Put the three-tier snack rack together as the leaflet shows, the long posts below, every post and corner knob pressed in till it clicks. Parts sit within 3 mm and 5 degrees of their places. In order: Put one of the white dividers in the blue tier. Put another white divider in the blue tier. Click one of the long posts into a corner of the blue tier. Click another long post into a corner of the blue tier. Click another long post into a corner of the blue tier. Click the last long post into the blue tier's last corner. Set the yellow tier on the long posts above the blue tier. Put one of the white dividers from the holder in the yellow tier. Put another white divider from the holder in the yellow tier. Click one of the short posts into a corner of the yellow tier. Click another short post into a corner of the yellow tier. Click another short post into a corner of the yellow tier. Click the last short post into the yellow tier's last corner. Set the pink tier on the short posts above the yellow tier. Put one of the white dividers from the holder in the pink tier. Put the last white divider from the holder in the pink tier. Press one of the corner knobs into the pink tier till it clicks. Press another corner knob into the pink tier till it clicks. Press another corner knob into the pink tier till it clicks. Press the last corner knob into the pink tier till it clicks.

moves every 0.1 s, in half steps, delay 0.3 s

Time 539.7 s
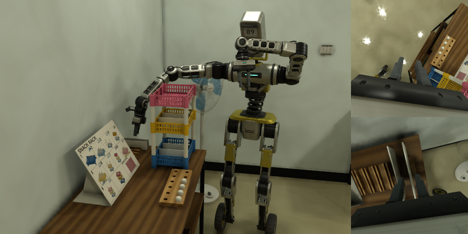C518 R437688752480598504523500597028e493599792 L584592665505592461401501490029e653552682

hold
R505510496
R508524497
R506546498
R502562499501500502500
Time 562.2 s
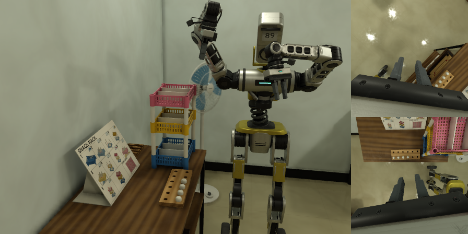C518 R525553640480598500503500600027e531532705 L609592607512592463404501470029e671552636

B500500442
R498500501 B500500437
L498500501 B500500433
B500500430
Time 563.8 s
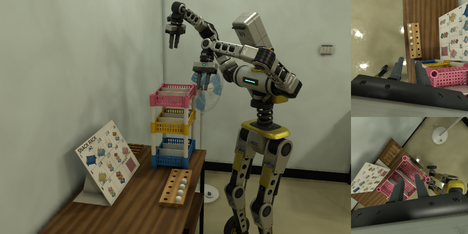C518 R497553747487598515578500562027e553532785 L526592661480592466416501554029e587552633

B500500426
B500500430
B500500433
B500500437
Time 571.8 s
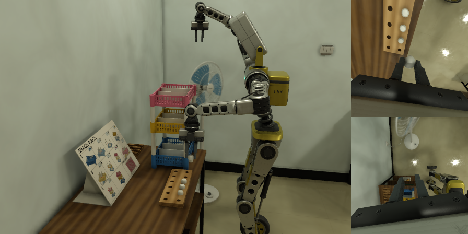C518 R539553820499598520600500501027e603532816 L516655607497599485598501482026e588595597

L523416566
L521418570
L518424572502502499500
L513428576e455472514
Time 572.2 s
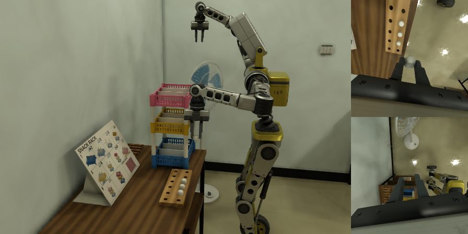C518 R539553820500598520600500501027e603533815 L522635619497599485598500481026e587595597

Re504496505 L509440574e452462517
L507452568e461456518
L504456568e459454522
L501452580e452444530
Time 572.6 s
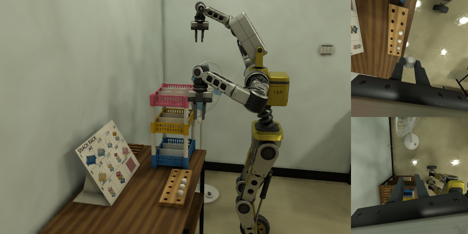C518 R539553820499598520600500501027e603532816 L526619635496599485598501480026e578589600

L500454591e445438540
L498458598500502500500e443436550
L496464602e449430558
L496470602e454430564
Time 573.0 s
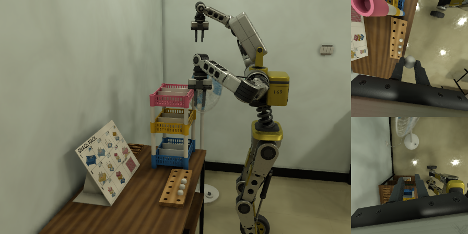C518 R539553820499598520600500501027e603532816 L527608651497599485598500480026e568577607

L497474604e456438570
L496476605e456446577
L496480605
L498482605
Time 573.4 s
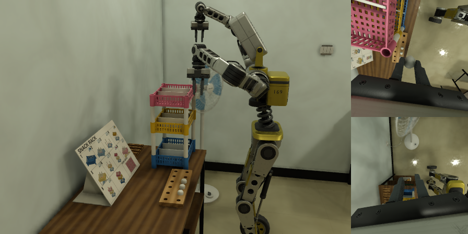C518 R539553820499598520600500501027e603532816 L526601674497599485598500480026e557562621

L501484606
L501486606e473468592
L501490606e480472594
L501494606e482480598
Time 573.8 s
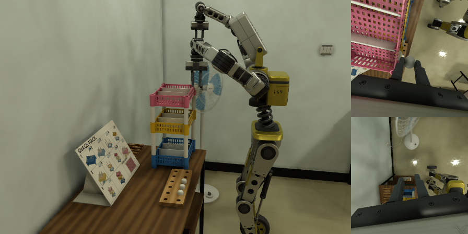C518 R539553820499598520600500501027e603532816 L526596697497599485598500480026e548553640

L498500605e486490599
L497510604501502502500e488498598
L496516589e491506583
L497512548e496504546
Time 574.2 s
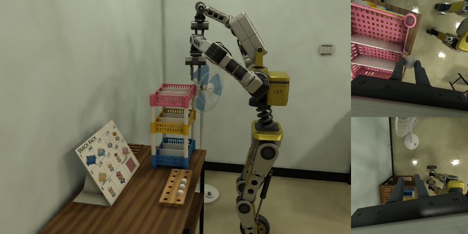C518 R539553820499598520600500501027e603532816 L526594721497599485598500480026e544548662

L499504511
hold
hold
L499506498502500499500
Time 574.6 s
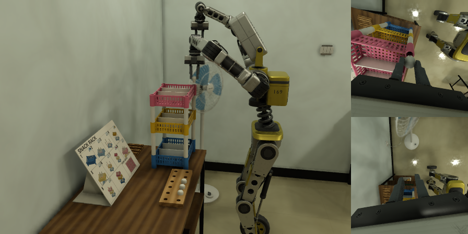C518 R539553820499598520600500501027e603532816 L526597736496599485598500479026e543549674

L499514498503500498500
L499522498
L499524498
L500524500
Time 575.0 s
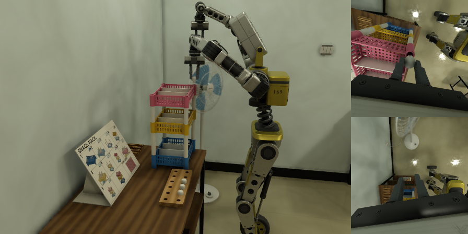C518 R539553820499598520600500501027e603532816 L526598736497599486598500479026e543550673

L500526500
L500528500
L499526498
L499524498
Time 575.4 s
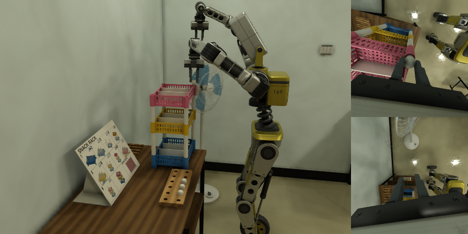C518 R539553820499598520600500501027e603532816 L526603736497599487598500479026e541552672

hold
hold
L499512498
L499500498499500498522
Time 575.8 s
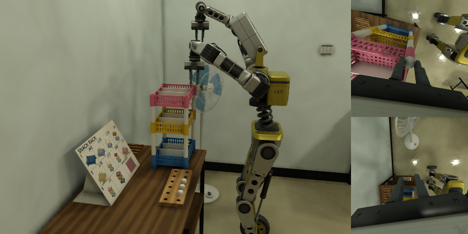C518 R540553820499598520600501501027e603532816 L526604736497599488598501479026e541552672

L499498498
hold
hold
L500494500
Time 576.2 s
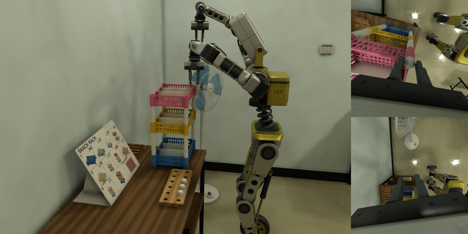C518 R539553820500598520600500501027e603532816 L526605736497599487598500479048e541552672

L498474501
L498452494
L494450459503498500500
L487458421504496499500e515488425
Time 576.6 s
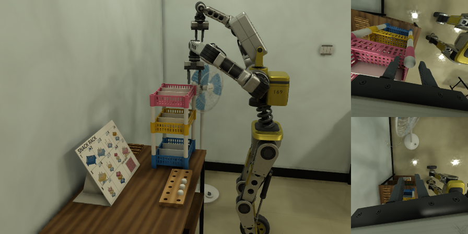C518 R539553820499598520600500501027e603532816 L526603735498599487598500479048e541552672

L484470401504496499500e516494409
L484480398504496499500e516506406
L485490400504496499500e517516408
L484498398503496500500e521522410
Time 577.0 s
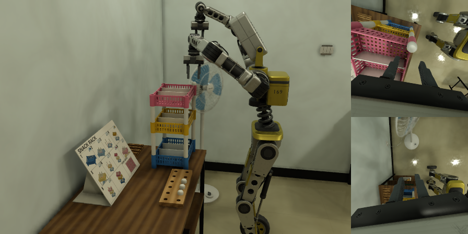C518 R539553820499598520600500501027e603532816 L523593724498599489598500481048e544549658

L483504397503496500500e524526413
L483510397504494499500e527532418
L481516398504494499500
L480520399503496500500
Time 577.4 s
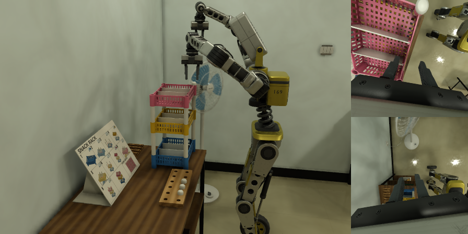C518 R539553820499598520600500501027e603532816 L520591701498600493599501484048e549554638

L477524402503496500500
L475532406504494499500
L475546413
L477558419503496500500e530542457
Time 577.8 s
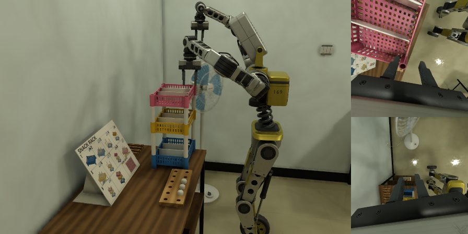C518 R539553820499598520600500501027e603532816 L515595678498600496599501488048e555563622

L481568426504494499500e532542460
L483576432504494499500e529544465
L484582437503496500500
L488584439503496500500
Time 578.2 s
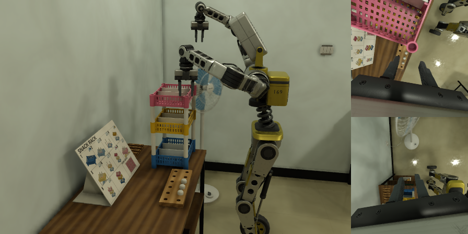C518 R539553820499598520600500501027e603532816 L510606659499600500600501491048e562573611

L490586442504494502500
L490586442504494502500
L491586443504496499500
L491586443504496499500
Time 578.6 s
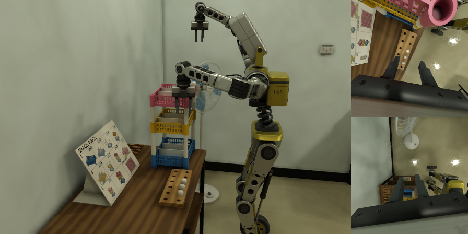C518 R539553820499598520600500501027e603532816 L507625645500600503600501495048e568583605

L493588442504494502500
L494588444504494502500
L495588445504496499500
L495588445504496499500
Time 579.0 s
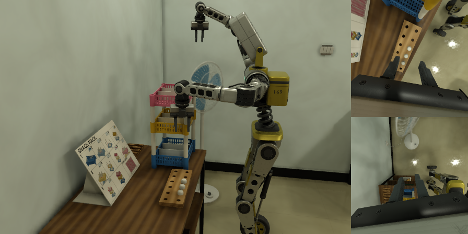C518 R539553820499598520600500501027e603532816 L505644633500600506600500499048e573590602

L495588445504494502500e495508504
L494588444504494502500e486506508
L495586445504496502500
L495588445503496500500
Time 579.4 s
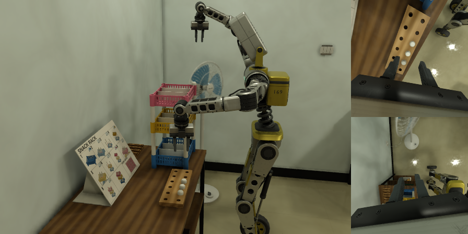C518 R539553820499598520600500501027e603532816 L504664620500599510600500503048e573593602

L495588445504496499500
L495582448504496502500
L497550470501496502500
L498514491
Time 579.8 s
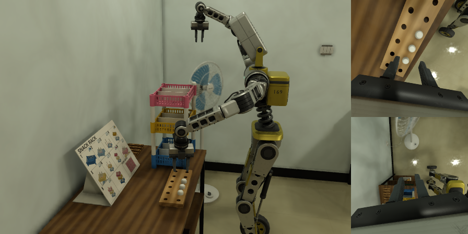C518 R539553820499598520600500501027e603532816 L503684608500599513600500506048e566597605

hold
hold
hold
hold
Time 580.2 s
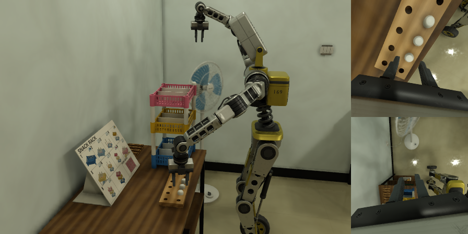C518 R539553820499598520600500501027e603532816 L502693602499599515600500508048e563600607

L502520499
L502540499503500500500
L500548500
L498544501
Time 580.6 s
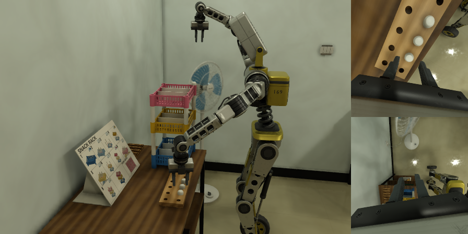C518 R539553820499598520600500501027e603532816 L502694602499599514600500508048e562601608

L498530501
L500516500
hold
hold
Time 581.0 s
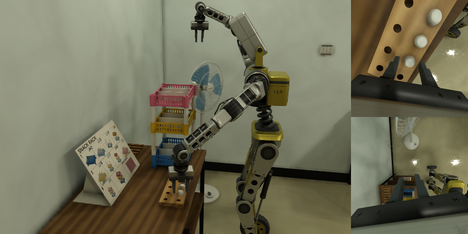C518 R539553820499598520600500501027e603532816 L502703602499599516600500508048e559606611

L500500500500500500460
L502500499500500500460
L500500500500500500460
hold
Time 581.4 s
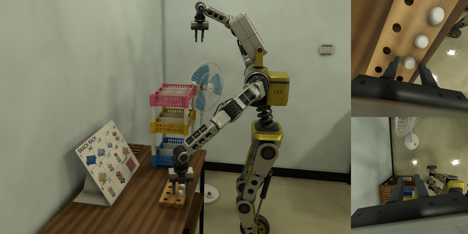C518 R539553820499598520600500501027e603532816 L502704603499599516600500508040e559607611

L500496500
L500472500
L500446503
L499422518500496500500
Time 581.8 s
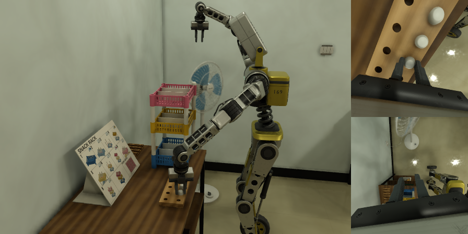C518 R539553820499598520600500501027e603532816 L502704603499599516600500508026e559607611

L496408534500490500500
L495402542500488500500
L496402544500488497500
L494404545500488497500
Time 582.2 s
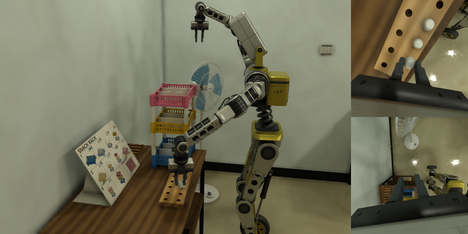C518 R539553820500598520600500501027e603532816 L502688606497599515599501512026e566598606

L493404546502490499500
L493406546502490499500
L491406547500488500500
L491406550500488500500
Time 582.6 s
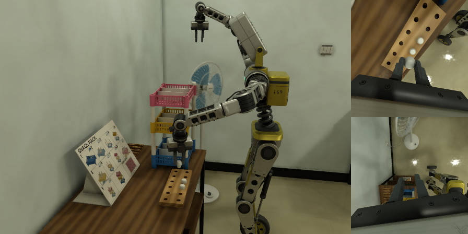C518 R539553820500598520600500501027e603532816 L501666616497599515598500520026e572593602

L492406552502490499500
L491408553502490499500e483470511
L489410554499488498500e480468513
L489410557499488498500
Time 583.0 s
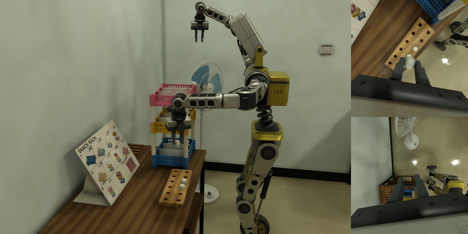C518 R539553820500598520600500501027e603532816 L499645627495599515596500529026e572590602

L488412560502490499500
L488414563500490500500
L486418564500488500500
L486422569500488500500
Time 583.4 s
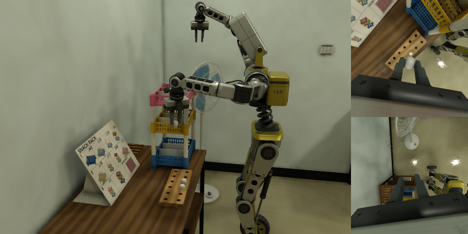C518 R539553820499598520600500501027e603532816 L497625640494599514593500537026e566583606

L484424574500490500500
L483430579500490500500e463448550
L481436583500488500500
L480444589500488500500
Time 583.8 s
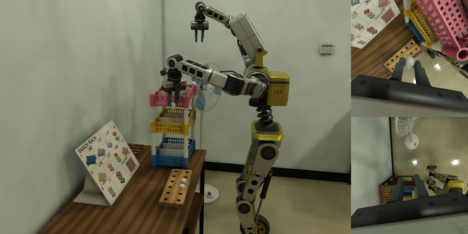C518 R539553820499598520600500501027e603532816 L493607655493599513589500545026e558574614

L480452592501488502500
L479462597501490502500
L482470600500490500500
L482480603500488500500
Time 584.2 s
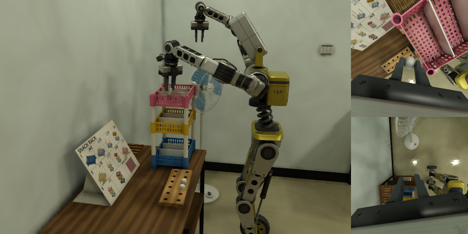C518 R539553820499598520600500501027e603532816 L489594674492599513585500553026e549564628

L483486605501488502500
L484494604501488502500
L486500605500488500500e482484590
L487506607500490500500
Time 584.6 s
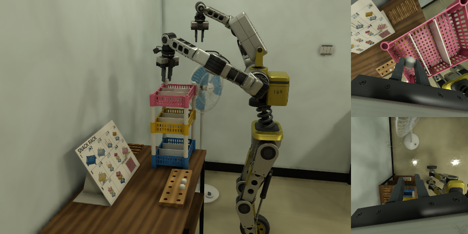C518 R539553820499598520600500501027e603532816 L486589697491599512580500560026e542559646

L488510605501490502500
L490516604501488502500
L492522603500488500500
L496528602500488500500
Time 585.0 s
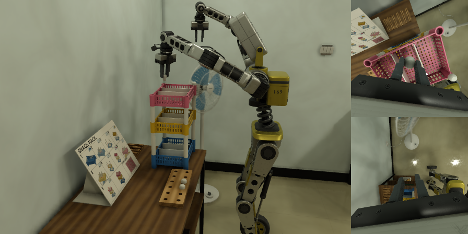C518 R539553820499598520600500501027e603532816 L483590721490599511574500567026e538557667

L497530594500490503500
L499520557500494503500
hold
L499500498
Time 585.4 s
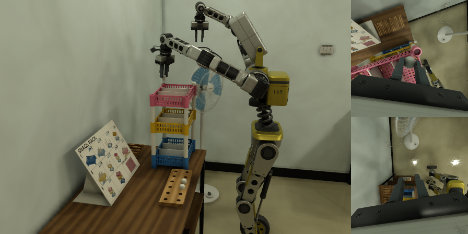C518 R539553820499598520600500501027e603532816 L482596743489599510568500573026e538562690

hold
hold
L501506502
L501514502
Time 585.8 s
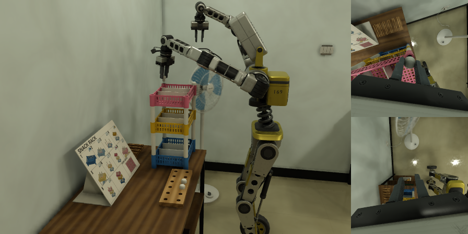C518 R539553820499598520600500501027e603532816 L482597745489599510567500574026e539563692

L500520500
L500524500500500497500
L500526500
L500526500500500500500
